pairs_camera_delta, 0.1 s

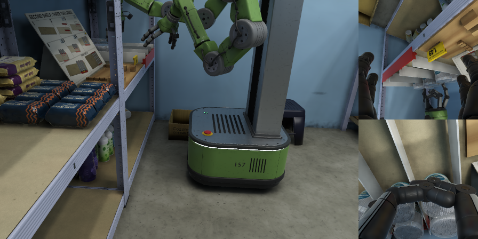R -340 -442 1592, -9 90 42, -31 38 -87, 0, tips 18 27 95, 18 -3 120, -18 55 147, -18 -54 147. L -98 -362 1381, -45 53 72, -82 7 -57, 126, tips 18 74 147, 18 -74 147, -18 -74 147, -18 74 147. Base. Camera 817, 3 -92 -39

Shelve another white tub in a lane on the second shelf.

R: position x=+58 y=-17 z=+35 rotation rx=+2.2 ry=-7.8 rz=-4.4 thumb thumb_x=+0 thumb_y=+1 thumb_z=+3 index index_x=+0 index_y=-8 index_z=-9 middle middle_x=+0 middle_y=+0 middle_z=+0 ring ring_x=+0 ring_y=+0 ring_z=+0 | L: position x=+0 y=+0 z=+0 rotation rx=+0.0 ry=-0.1 rz=+0.1 index index_x=+0 index_y=+0 index_z=+0 middle middle_x=+0 middle_y=+1 middle_z=+0 ring ring_x=+0 ring_y=+1 ring_z=+0 | base forward=+0 left=+0 turn_left=+0.0
